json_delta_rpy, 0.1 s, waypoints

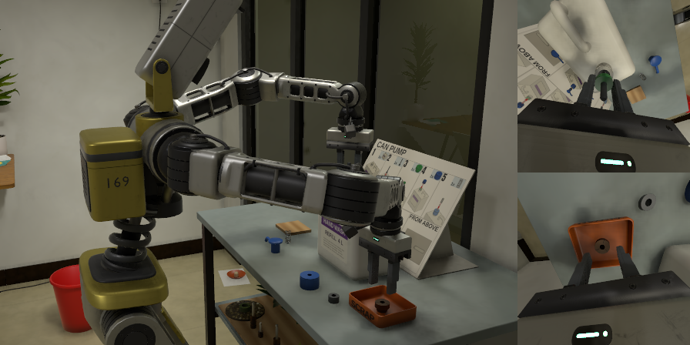R 451 -257 69, 0 0 -100, -15 99 0, 46. L 529 23 232, 0 0 -100, -71 70 0, 30. Base. Camera -209 -1184 612, 36 90 -26, 93 -38 -1

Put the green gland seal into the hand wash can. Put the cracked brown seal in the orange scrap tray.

{"right": {"position": {"x": -15.4, "y": 36.8, "z": 51.9}, "rotation": {"roll": -0.1, "pitch": -0.2, "yaw": 0.0}, "grip": 0.60}, "left": {"position": {"x": 0.0, "y": -0.2, "z": -21.1}, "rotation": {"roll": -0.1, "pitch": 0.1, "yaw": 0.4}, "grip": 0.18}}
